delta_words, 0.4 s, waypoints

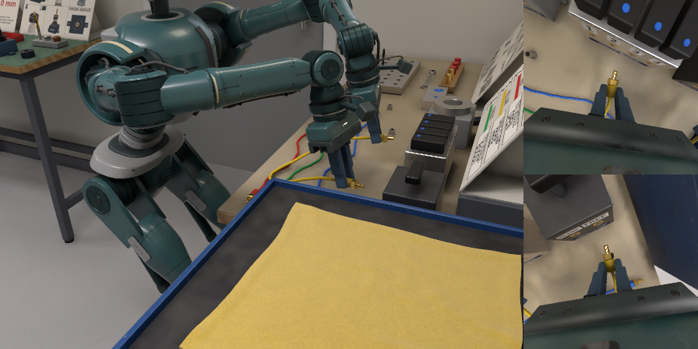R 137 472 828, 22 96 -16, -60 0 -80, 16. L 231 472 1013, 25 97 -6, -26 0 -97, 16. Base. Camera 547, -2 48 88, 100 4 0

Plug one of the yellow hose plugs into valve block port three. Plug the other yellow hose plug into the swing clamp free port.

R right 21 down 23 near 10 ccw 10 close 16 L right 13 down 24 near 25 cw 10 close 16 B500500500
